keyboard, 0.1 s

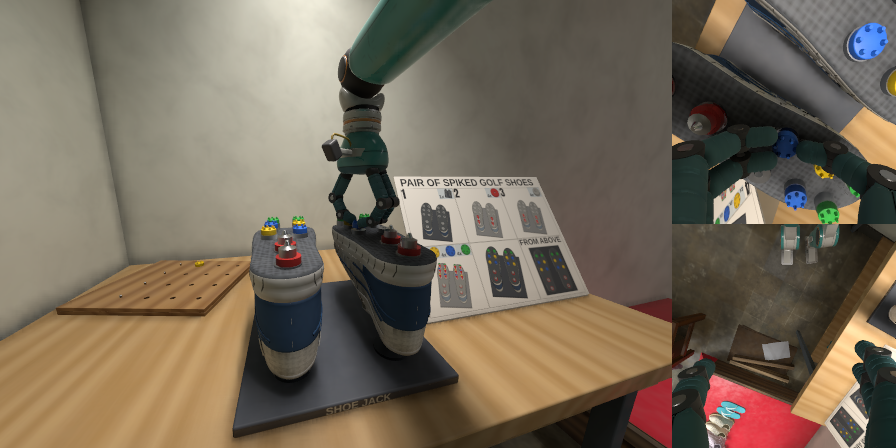R 325 -89 12, 0 100 0, -69 0 72, 126, tips 0 -75 146, 12 74 147, -12 74 147. L 41 76 374, 0 100 0, -72 0 69, 15, tips 0 19 130, 12 -13 131, -12 -13 131. Base. Head 46 11. Camera 257, 0 19 98, 100 0 0

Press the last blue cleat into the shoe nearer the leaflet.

L> x14
